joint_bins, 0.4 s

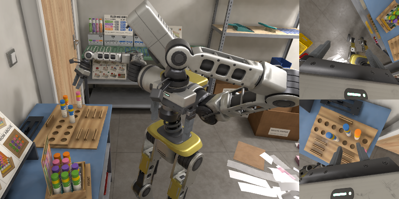R joints 102 134 -97 96 99 -68 -37, 183 -651 217, 50 -4 -86, -7 -100 0, 44. L joints -15 131 51 106 -42 102 -134, 320 246 493, 0 0 -100, 0 -100 0, 110. Torso joints 476. Base. Camera 719 570 865, -60 -62 -50, -74 67 6

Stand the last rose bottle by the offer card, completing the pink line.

140 126 111 87 134 132 93 101 128 128 128 128 128 128 128 255 128 128 128 128
